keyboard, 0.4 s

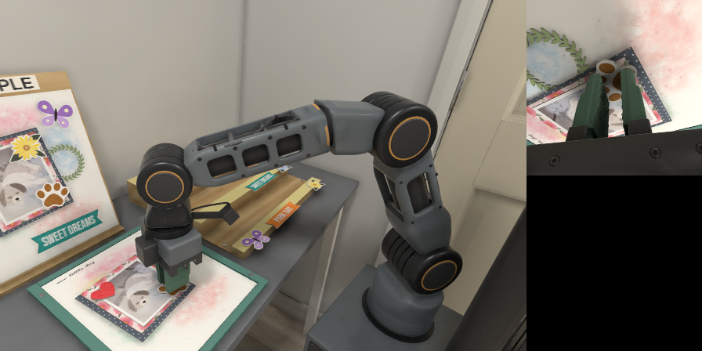R -117 385 368, 0 100 0, 68 0 -73, 16. Base. Camera 416, 4 45 89, 100 -8 0

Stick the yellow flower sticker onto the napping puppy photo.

> f9
